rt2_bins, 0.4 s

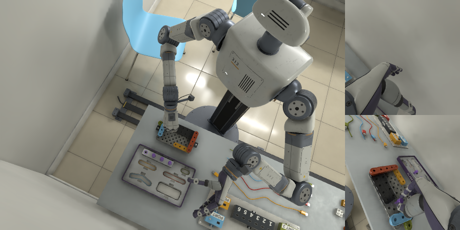R 357 -95 50, 0 0 -100, 57 82 0, 2, tips 15 33 124, 16 57 125, 7 44 68, -10 40 60, -21 40 55. L 568 214 441, 83 -53 -19, -45 -82 35, 96, tips 15 12 123, 21 -106 124, 4 -106 125, -13 -107 122, -28 -104 102. Base. Camera 695 161 1312, -28 -23 -93, -76 65 7

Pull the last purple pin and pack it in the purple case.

0 128 128 135 128 128 128 255 128 128 128 128 128 128 128 128 126 128 128 127 128 129 126 128 128 128 128 128 128 0 128 128 128 128 128 128 128 128 128 128 128 128 128 128 128 128 128 128
